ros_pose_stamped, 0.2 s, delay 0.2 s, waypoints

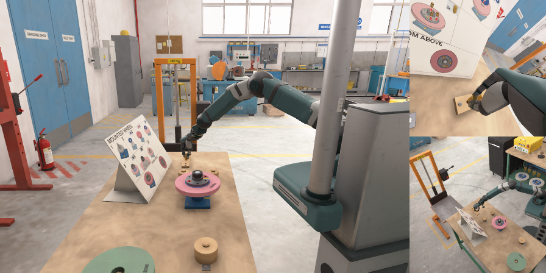R 675 390 60, -2 5 -100, 89 45 1, 1, tips 16 35 124, 17 58 126, 6 44 70. Base. Camera -561 610 572, 92 -24 -31, -25 -97 0
pose: {position: {x: 0.6746, y: 0.3898, z: 0.0597}, orientation: {x: -0.522, y: -0.852, z: -0.017, w: 0.021}}
gripper: {position: 0.0011}
thumb: {thumb_x: 0.0155, thumb_y: 0.0346, thumb_z: 0.1238}
index: {index_x: 0.0170, index_y: 0.0577, index_z: 0.1256}
middle: {middle_x: 0.0065, middle_y: 0.0437, middle_z: 0.0698}
base: {forward: 0.0000, left: 0.0000, turn_left: 0.000}

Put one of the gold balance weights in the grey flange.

pose: {position: {x: 0.5785, y: 0.3850, z: 0.1003}, orientation: {x: -0.492, y: -0.870, z: -0.015, w: 0.023}}
gripper: {position: 0.0000}
thumb: {thumb_x: 0.0168, thumb_y: 0.0483, thumb_z: 0.1190}
index: {index_x: 0.0183, index_y: 0.0435, index_z: 0.1203}
middle: {middle_x: 0.0065, middle_y: 0.0437, middle_z: 0.0655}
